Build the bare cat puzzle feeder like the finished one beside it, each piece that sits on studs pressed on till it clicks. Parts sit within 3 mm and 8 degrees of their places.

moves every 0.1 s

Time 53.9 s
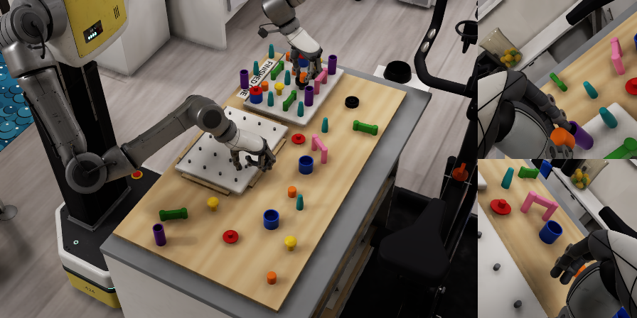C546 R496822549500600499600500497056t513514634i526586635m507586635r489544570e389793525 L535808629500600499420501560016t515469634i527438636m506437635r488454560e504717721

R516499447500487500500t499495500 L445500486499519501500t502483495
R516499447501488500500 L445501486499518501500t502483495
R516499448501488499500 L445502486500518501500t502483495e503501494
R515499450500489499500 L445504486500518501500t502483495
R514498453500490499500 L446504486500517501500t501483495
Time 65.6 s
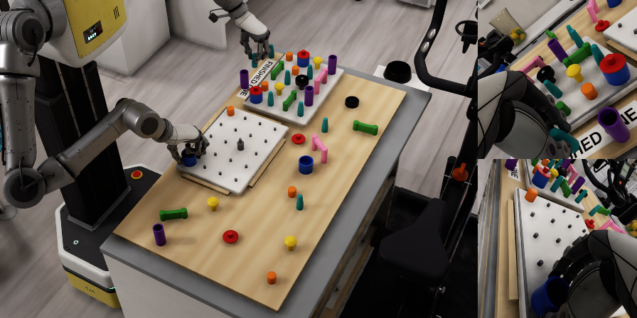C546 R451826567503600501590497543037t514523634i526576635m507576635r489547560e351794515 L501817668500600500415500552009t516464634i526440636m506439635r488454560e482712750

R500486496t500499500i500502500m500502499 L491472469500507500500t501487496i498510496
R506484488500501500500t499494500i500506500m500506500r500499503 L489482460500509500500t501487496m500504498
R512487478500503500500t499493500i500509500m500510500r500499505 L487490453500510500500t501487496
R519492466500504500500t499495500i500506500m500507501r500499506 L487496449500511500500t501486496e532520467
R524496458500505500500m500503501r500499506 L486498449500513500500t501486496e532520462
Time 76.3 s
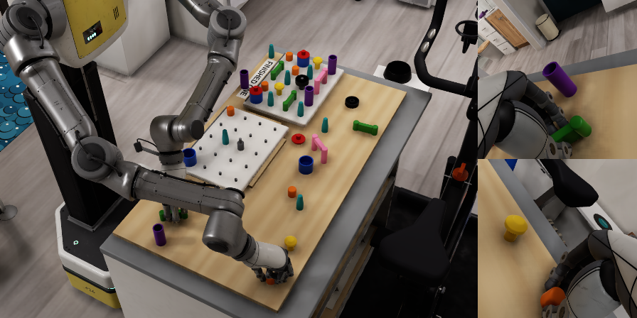C546 R505833467501600500600499498017t515530634i526563635m507564635r489547560e405765509 L441832520500600500490500600013t516464634i526435636m507435635r489457571e481753617

Rt497509497 Lt501496500i500505500m500505500
Rt497509497 Lt501496500i500505500m500505500
Rt497509497 Lt500499500i500501500m500501500
Rt497509498 Lt501493498i499503499m500502499r500499499
Rt496509498 Lt501487496i499505498m500504497r500500497
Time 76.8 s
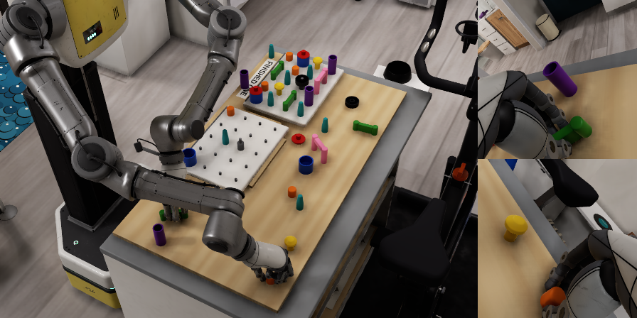C546 R505833467501600500600499498017t515530634i526563635m507564635r489547560e405765509 L442832520500600500490500600009t516463635i526438636m507438636r489456571e481753617

Rt496509498 Lt502485494i498507497m499506496r500500497
Rt496509498 Lt501486495r500500497
Rt496509498 Lt501485495i498508497m499508497r500500497
Rt496509498 Lt501486496r500500497
Rt496509498 Lt501486496r500499497
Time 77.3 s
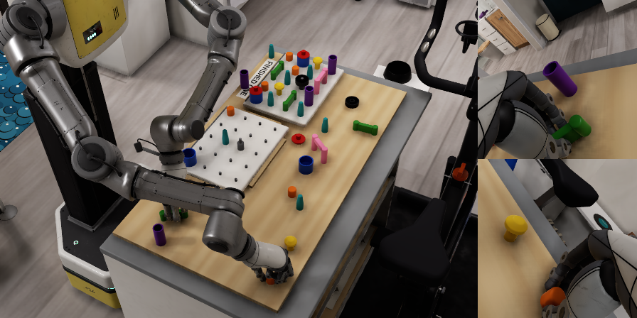C546 R505833467501600500600499498017t515530634i526563635m507564635r489547560e405765509 L442832520500600500490500600007t517462634i525438635m506439635r489457565e481753617

Rt496509497 Lt501485495m500507497r500499497
Rt496509497 Lt501485495r500499497
Rt496509497 Lt501485495r500499497
Rt496509498m500495497 Lt501485495
Rt496509498 L499498502t501485495r500499498
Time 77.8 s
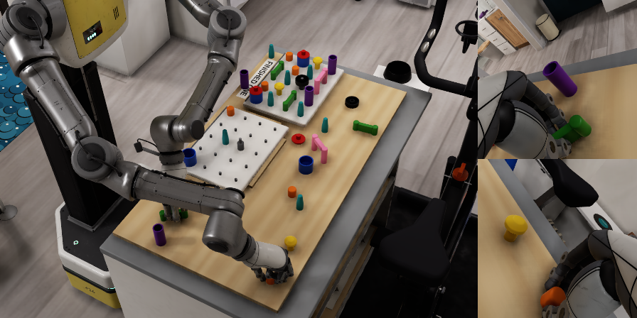C546 R505833467501600500600499498017t515530634i526563635m507563635r489547560e405765509 L442832520500600500490500600007t517462634i525438635m507439635r489455561e481753617

Rt496509498 Lt501485495r500498499
Rt496509498m500495498 Lt501485495
Rt496509498 Lt500485495
Rt496509498 Lt500485495
Rt496509498 L499495502t500485495
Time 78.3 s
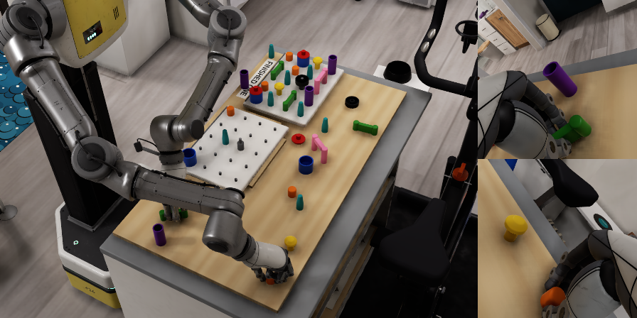C546 R505833467501600500600499498017t515530634i526563635m507564635r489547560e405765509 L442832520500600500490500600007t517462634i525438635m507439635r489453560e481753617

Rt496509498 L500486504t500485495
Rt496509498 L502476509499498500500t500485495
Rt496509498 L504469517499496500500t500485495
Rt496509497 L507469527500493500500t500485495
Rt496509497 L510472537500490500500t500485495e523488524
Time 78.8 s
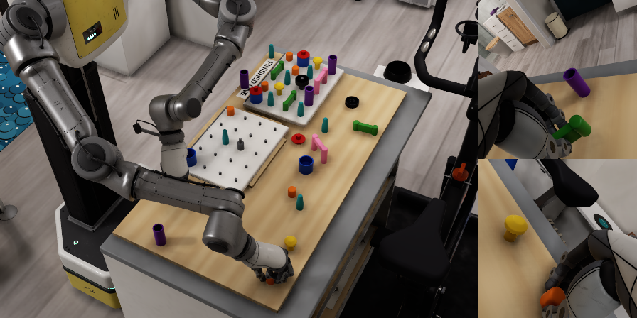C546 R505833467501600500600499499017t515530634i526563635m507564635r489547560e405765509 L444819528501600499483501599007t517462634i525438635m507439635r489453560e488746621

Rt496509498 L513478545500487500500t500485495e523494530
Rt496509498 L515485550500485500500t500485495
Rt496509498 L515490551500483499500t500485495
Rt496509498 L515494552500482499500t500485495
Rt496509498 L515496552500482499500t500485495
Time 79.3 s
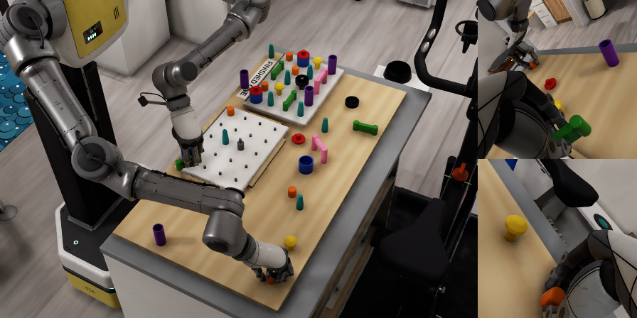C546 R505833467501600500600499499017t515530634i526563635m507564635r489547560e405765509 L453812553502600497455503589007t517462634i525438635m507439635r489453560e500744638

Rt496509498 L515499552501482499500t500485495e511507532
Rt496509497 L515500552501482499500t499485495
Rt496509497 L515502552500482499500t499485495
Rt496509498 L515503552500482499500t499485495
Rt496509498 L515505552500483499500t499485495
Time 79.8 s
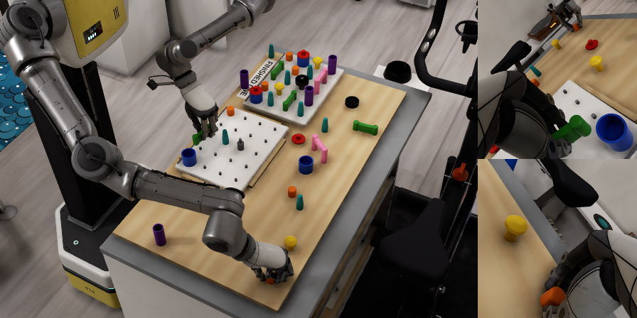C546 R505833467501600500600499498017t515530634i526563635m507564635r489547560e405765509 L463813579504600496429505570007t517462634i525438635m507439635r489453560e506747655

Rt496509498 L514507550501484499500t499485495i499508498e505509537
Rt496509498 L513509546501486500500t499485495
Rt496509498 L511512538500489500500t499485495
Rt496509498 L507515526500493499500t499485495
Rt496509497 L503513514501496499500t499485495i499507497
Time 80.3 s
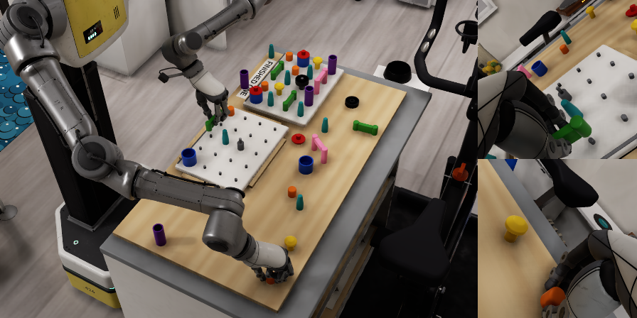C546 R505833468501600500600499498017t515530634i526563635m507564635r489547560e405765509 L469819598505600497417506556007t517462634i526438636m507439635r489453560e507752672

Rt496509497 Lt499485495
Rt496509498 Lt499485495
Rt496509498 L499499501t499486495
Rt496509498 Lt499486495
Rt496509498 L499502502t499485495
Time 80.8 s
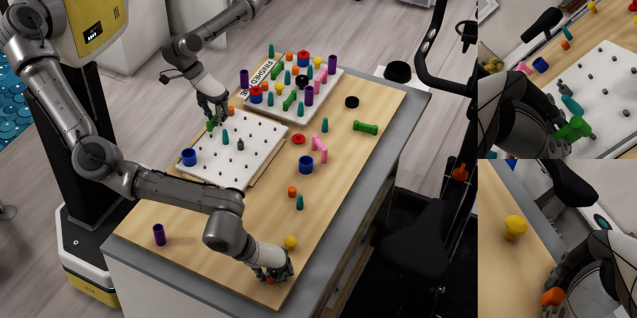C546 R505833467501600500600499498017t515530634i526563635m507564635r489547560e405765509 L469820598505600498417506555007t517462634i526438635m507439635r489453560e507752673

Rt496509498 L499507501500498500500t499485495
Rt496509498 L499510501t499485495
Rt496509497 L499509501t499485495
Rt496509497 L499507501t499485495
Rt496509498 L499506501t499485495
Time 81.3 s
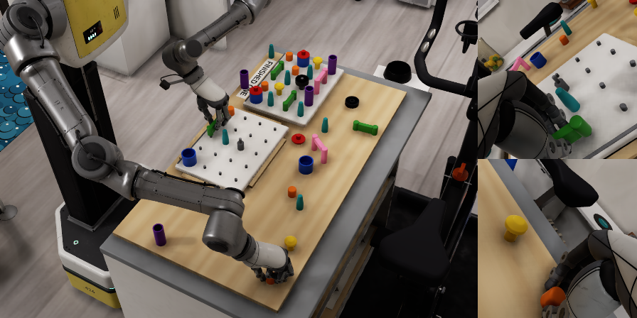C546 R505833467501600500600499498017t515530634i526563635m507564635r489547560e405765509 L469824598505600498416505553007t517462634i526438635m507439635r489453560e506755673

Rt496509498 L500506501t499485495
Rt496509498 L500505501t499485495
Rt496509498 L499504501t499485495
Rt496509498 Lt499485495
Rt496509498 Lt499486495
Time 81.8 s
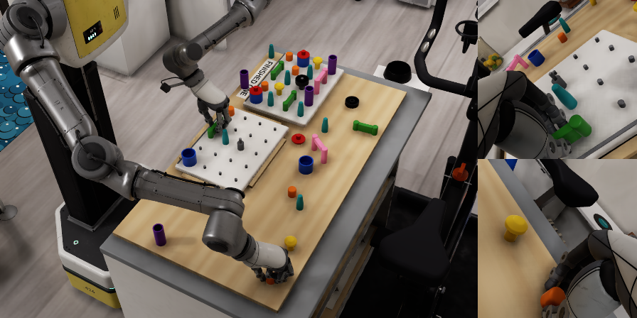C546 R505833467501600500600499498017t515530634i526563635m507564635r489547560e405765509 L469827598505600498416506553007t517462634i526438635m507438635r489453560e505757673

Rt496509497 Lt498486495
Rt496509497 Lt498486495
Rt496509498 Lt498486495
Rt496509498 L499500501t499483494i498509497m499508496r500501500
Rt496509498 L499501501t501471488i497515494m499514493r500501501
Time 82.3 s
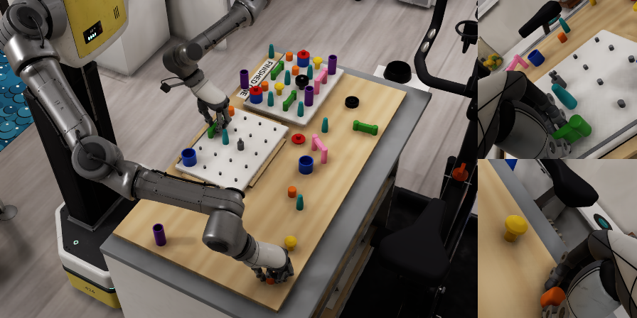C546 R505833467501600500600499498017t515530634i526563635m507564635r489547560e405765509 L469827598505600498416506553007t517461634i526438635m506438635r489453560e505757673

Rt496509498 L499503502t503461480i496520491m499519490
Rt496509498 L499506502t503461480i496521491
Rt496509498 L500509503t503461480r500500499
Rt496509497 L499512503t503461480i492519492m503519490
Rt496509497 L498515503t505460479i489517492m504518490
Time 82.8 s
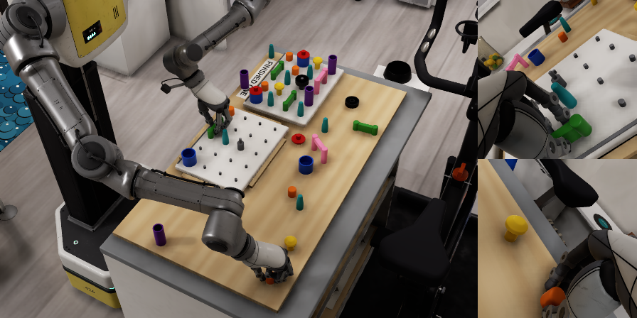C546 R505832468501600500600499498017t515530634i526563635m507564635r489547560e405765509 L469828598505600497415506553005t517460634i531439635m506439635r489454560e505757673

Rt496509498 Lt505460479
Rt496509498 Lt505462480i492520491r500499500
Rt496509498 L500513502t505463480i493522490
Rt496509498 Lt505463480
R500498501t496509498 L501512502t503470486i498518493m498517492
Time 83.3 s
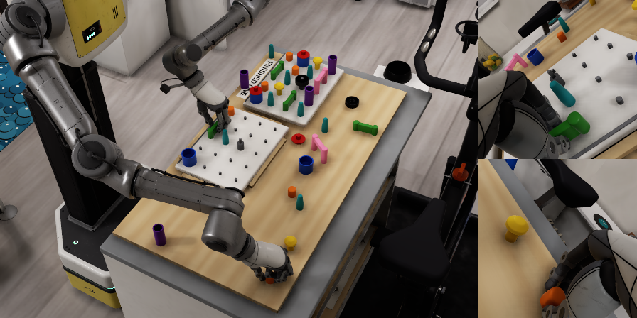C546 R505832468501600500600499498017t515530634i526563635m507564635r489547560e406764509 L469828599505600497416506554005t517458633i519437635m507437635r489453560e505757674

R499490503t496509498 L501506501t501488496i504509497m499507497
R499481507t496509497 L500499500t500501500i505500500m501500500
R496473516500499500500t496509497 L500498499i502500500m501500500
R493469528500498500500t496510497 L500498500t500500499i501499500m501500500
R490471540500498500500t496511498i499496499m499494498 L501490503t500499500m500499500
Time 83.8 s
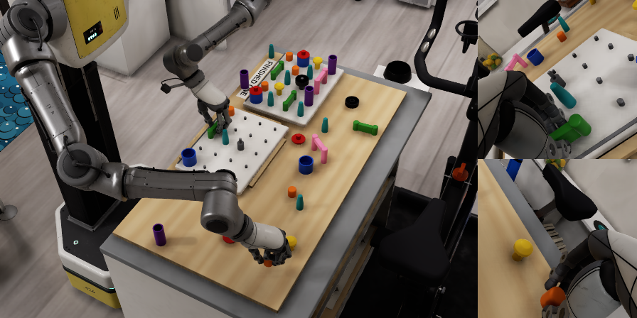C546 R504821476501600499600499500017t515530633i526563635m507564635r489547560e397766504 L469827598505600498416505553010t517462633i525436636m508436635r489453560e505757673

R489477548500497500500t496513497m499493497 L503480507t500500499i501497500m500497500
R489484552500497500500t496513496i499495498 L510473517500499500500t499505500i500494500m500494500r500501503e507481520
R490488553501496500500t496514496i499494498m500492497 L518472527500498501500t498510501i500491500m499491500r500501505
R490491555501496500500t496514496 L524476538500498501500t498513501i500490500m499490500r500501506
R489493555500496500500t496514497 L527481544500498500500i500492500m499492500r500501506
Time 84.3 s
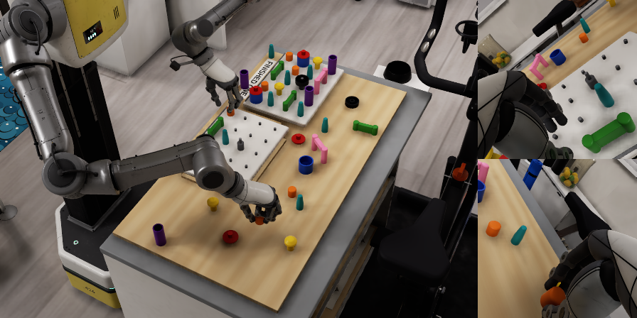C546 R499814503501600499600499506016t515531634i526562635m507563635r489547560e387772503 L478814611504600498414505551032t515473634i526425636m507425635r489454566e509745686

R488495555500496500500t496514497 L527487548500498500500r500501505
R489496554501496500500t496514497 L526491549500498501500t500502500r500502504
R489497554501495500500t496514496 L526494550501497501500m500499500
R488499553500495500500t496514496 L525496550501497501500
R489499553500496500500t496514496 L524498550501497501500r500500501
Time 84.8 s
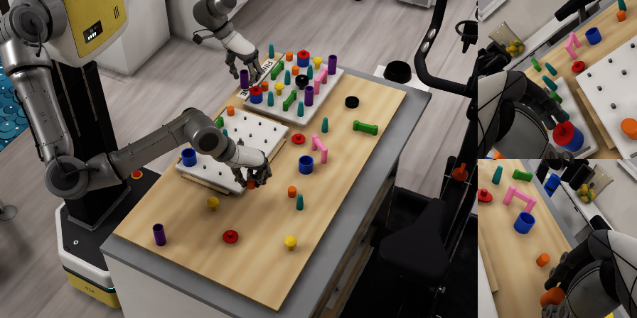C546 R495813531502600498599498514016t515531634i526562635m507563635r489547560e385779508 L493811636503600499412503548038t514476634i526422636m507422635r489456571e504728719

R489499553500496500500t496514496 L523498551
R488500554500496500500t496514496 L522499552500497501500
R488500553500496500500t496514496 L521500552500497501500
R489500553500496500500t496514496 L519501553500497501500
R489500552500495500500t496514496 L518502553
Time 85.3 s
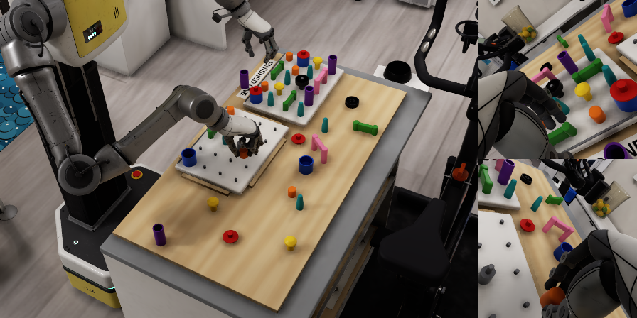C546 R490813560503600498598498520016t515531634i526562635m507563635r489547560e388787517 L506811664501600499410501544038t514476634i525422636m507422635r489456571e487711745

R488500552501496500500t496514496 L517502553501498500500
R488500552501496500500t496514496e513510520 L516503552501497500500
R488501552500496500500t496514496 L514507550
R488502551500496500500t496514496 L512509546500498501500
R489506547500497500500t496514496 L508512535
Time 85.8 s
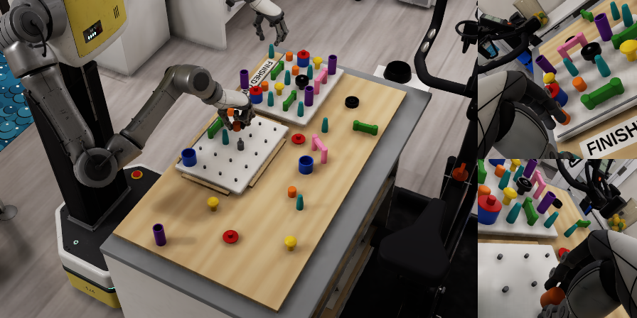C546 R486813585503600498596498527016t515531634i526562635m507563635r489547560e395793528 L514814688500600499409500541038t514476634i525422636m507422635r489456571e473701756

R491511541500498500500t496514496 L505513522
R493515528501498500500t495512497i499496499m499493497 L502508509
R495516516t496510497i499497499 L499503502
R497511506t496509497m499494497 L498499499
Rt496510497
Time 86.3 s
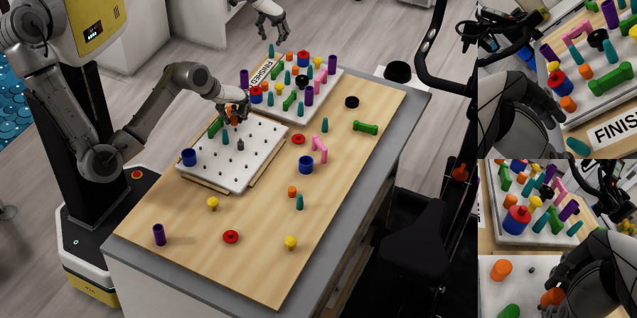C546 R484820599503600499596498529017t515530634i526563635m506563635r489547560e395798536 L516818694500600500408500540038t514476634i525422636m507422635r489456571e472701756

Rt496510497
Rt496510498
Rt496510498
Rt496510497
R499499498t496510497m500495498 L498499498
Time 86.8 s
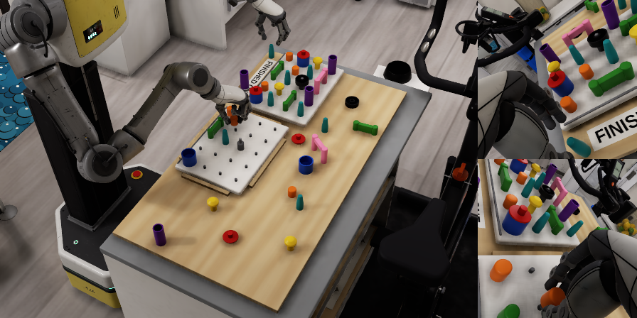C546 R484820599503600499596498529017t515530634i526562635m506563635r489547560e395798536 L516818694500600500408500540038t514476634i525422636m507422635r489456571e472701756

R499499497t496510497 L498499497
R499499497t496510497
Rt496510498
Rt496510498
Rt496510498
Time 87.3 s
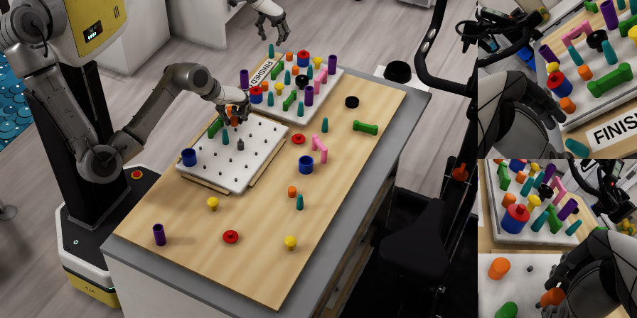C546 R484820598503600499596497529017t515530634i526562635m507563635r489547560e395798536 L516818693500600500408500540038t514476634i525422636m507422635r489456571e472701756

R499500500499500499500t496510497 L499500500i500503499m500501500
R500505501t496510497 L499508500t501496500i500507499m500505500
R500510501500500500500t496510497 L498516500i500506500
R500511501t496510497 L498520500i500504500m500505500
R499509501t496510498 L499518500t500497500i500504500m500505500e512512494
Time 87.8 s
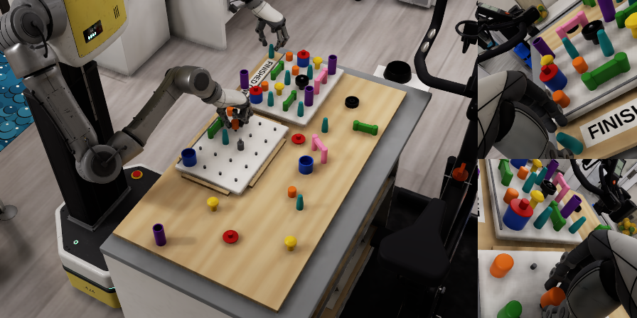C546 R485824598503600498596497529017t515530634i526562635m507563635r489547560e394799537 L516825693500600500408500540028t515472634i525429635m507427635r489456571e475705755

R499507500t496510498 L499512500i500505500m500505500
R498506499t496510498 L499506499t500497500m500505500
R498505499t496510497 L498503500t500497500i500505500m500505500
R498505500t496512497i499496499m500494498 Lt500497500i500505500m500505500
R499503500t496510497i500497499 Lt501497500i500505500m500505500
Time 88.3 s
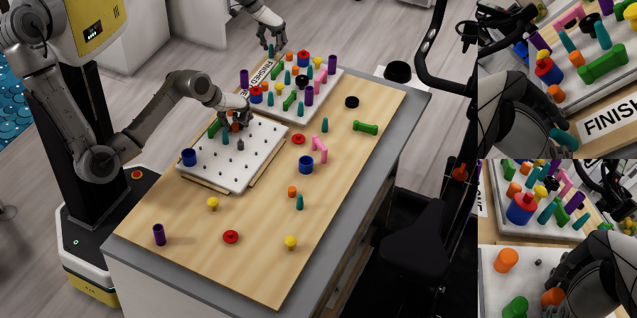C546 R485828598503600498596497529017t515530634i526563635m507563635r489547560e393800538 L516828693500600500408500540016t515468634i526436636m507436635r489456571e477708754

Rt496510497 Lt501496500i500505500m500505500
Rt496511497 Li500505500m500505500
Rt496512497i499496499m500493497 Lt500501500i500501500m500505500
Rt496514497i499495499 Lt500499500i500502499m500501499
Rt496514496m499492496 Lt501493499i499503499m500502499r500500499
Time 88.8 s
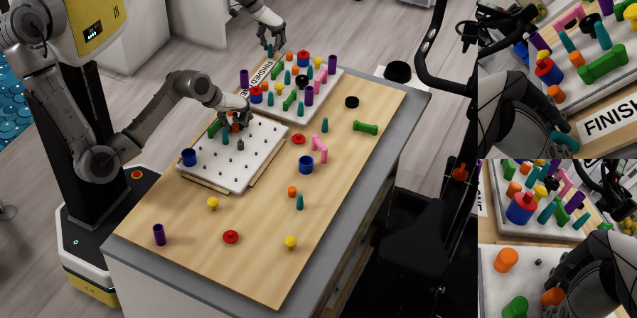C546 R485828598503600498596497529016t515530634i526562636m507563635r489547560e393800538 L516828693500600500408500540012t515468634i526440635m507440635r489456571e477708754

Rt496514496 Lt501487497i499506498m500503498r500500497
Rt496514496 Lt501488497
Rt497517495i498494498m500491496 Lt501489497i499507498m500506498r500500497
R499501499t499529490i497488495m499486493r500499501 Lt501489497r500500497
R499503499t500537484i496484493m499481490 Lt501489497i498507498m499506497r500500497
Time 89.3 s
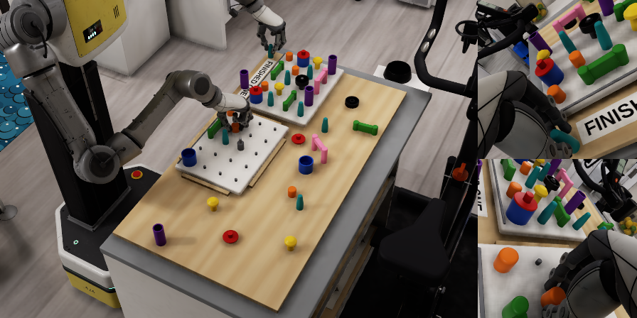C546 R485828598503600498596497530015t515531634i526561635m506563635r489546561e393800538 L516828693500600500408500540010t516466634i526441636m507440636r489456567e477708754

R498506499t500538484i496484493 Lt501488497r500500497
R498510499t500538484i496483493r499500499 Lt501488497r500499497
R497513499t500538484 Lt501487496i498507497r500499497
R497514499t505538483i496481492m496481491r500501499 Lt501487496r500499497
R497515499t505538484 Lt501487496r500499497
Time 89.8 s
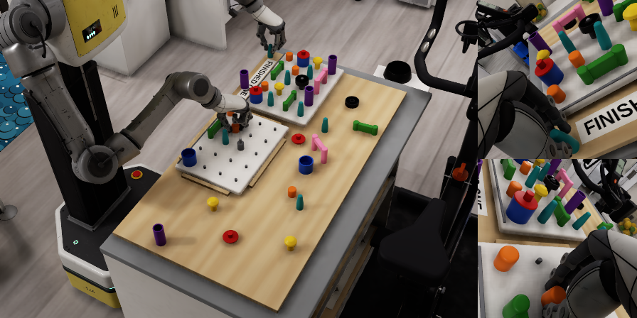C546 R485828598505600498595496530015t515531634i524562635m510563635r489547560e392800538 L515828693500600500408500540009t516466634i526440636m506441635r489455562e478708754

Rt505538484 Lt501487496i498508497
Rt505538483 Lt501487496m500506497r500499499
Rt505538483 Lt501486496
Rt505538483 Lt501486496
Rt505539483 Lt501486496r500499500
Rt505539484 Lt501485496i498509497
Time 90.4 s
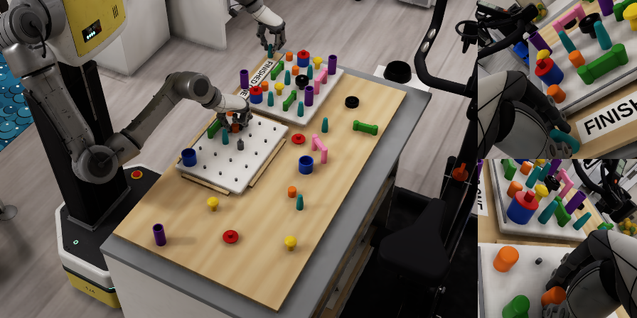C546 R485829598504600498595496530015t515531633i524562635m510563634r489547560e392800538 L515828693500600500408500540009t516466634i526440636m507441635r489453560e478708754

Rt505539484 Lt501485496
Rt505539484 Lt501485496
Rt505539484 Lt501485496
Rt505539484 Lt501485496
Rt505539484 Lt501485495
Rt505539484 Lt501485495
Rt504537486i498481492m496482492 Lt501485495
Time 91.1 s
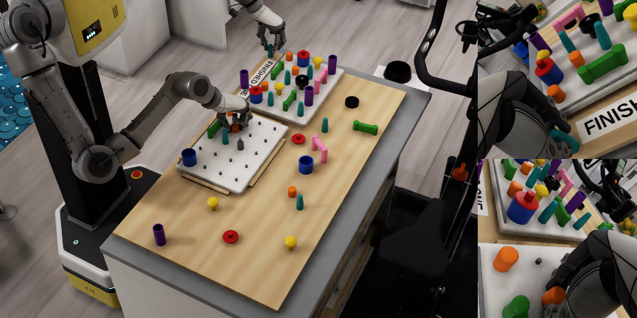C546 R485829598504600499595496530015t515531633i524562635m510563634r489547560e392800538 L516828693500600500408500540009t516465634i526440636m507440635r489453560e478708754

R498509498t502519495i500491497m498491497 L499493498t501486496
R499502499t500500499i499500500m500499500 L499484497t501486496
R499499499t500499500i499501500m500501500 L498474490t501486496
R499499499i499501500 L496467482500501500500t501486495
R498493499t500501500i500501500m500501500 L493467471500503500500t501486495
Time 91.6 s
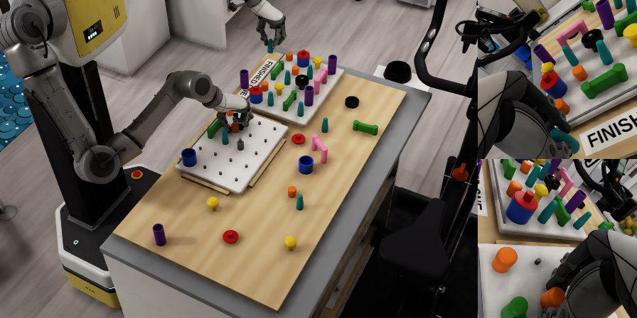C546 R485828598503600498596498529020t515528634i524564636m510564635r489547560e392800538 L515819689500600500409500541009t516465634i526440636m507440635r489453560e475703755

R499483497t500500499i500501500m501502500 L492471461500504500500t501486496
R504475492t499496499i499505499m501506499r500499501 L491478453500505500500t500486496
R508471485t499493500i500513499m500511500r500498505 L491484450500506500500t500486496
R514473476t499493501i501514500m498512501r500497507 L491489449500506500500t500486496
R520479467500499501500t499497501i501509500r500497507e514478477 L491492448500506500500t500486496e532515474
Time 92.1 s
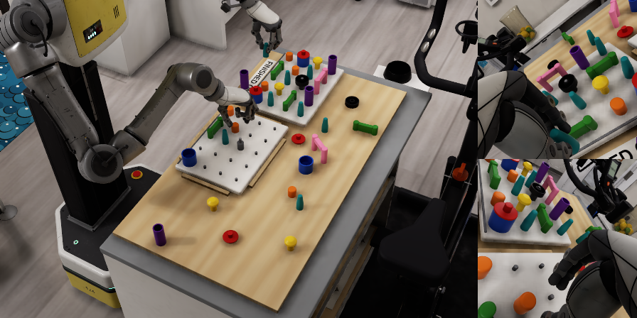C546 R488817592503600498596497529037t514522633i524575635m509575635r489545564e397795533 L511808666500600500413500549009t516466634i526440636m507440635r489453560e483705749

R524486459500498501500i501503500m498503500r500499506 L490494447500506500500t500486496e534517469
R526492456t500502500r500500504 L491496448499507500500t500485496e532518466
R527497454501499500500m499500500 L491497448499507500500t500485496e531518464
R527499454500499500500r500500501 L490499448500507500500t500486496e531520459
R526499455500498500500r500500501 L490500448500506500500t500486496e529520457
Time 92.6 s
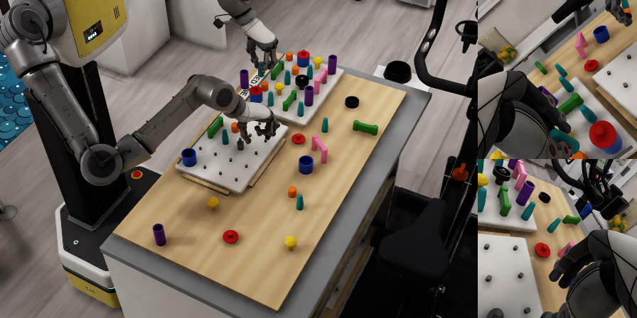C546 R502813569502600499595499532040t514523634i525578635m507578635r489543571e401784521 L505806639500600500419500559009t516465634i526440636m507440635r489453560e499714730

R527499455 L490500448499506500500t500486496e527517454
R527499454500499500500e505488495 L491501448499507499500t500486496e523517452
R526500455500499500500e513480493 L490502448500507499500t500486496
R526501456500498500500 L490504448500506500500t500486496
R527501454 L490506449499505500500t500486496
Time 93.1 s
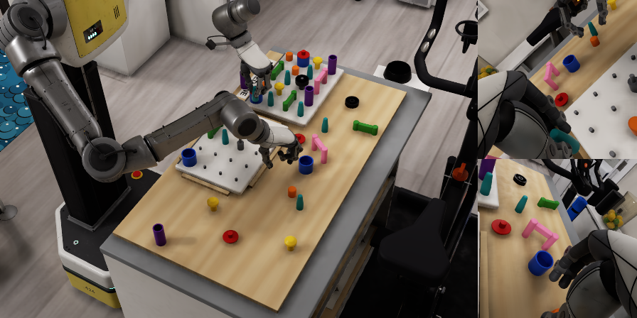C546 R516814545501600499594500535039t514523634i525578635m507578635r489543571e407773516 L500808611500600500427500568009t516466634i526440636m507440635r489453560e510723704

R525504456500499500500 L491509452499505500500t500486496
R523505460 L492512456500505499500t500486496
R518506469 L493515467t500486496
R512508480500499500500 L495516480499502500500t500486496m500506498
R506507490 L497512492t500486496
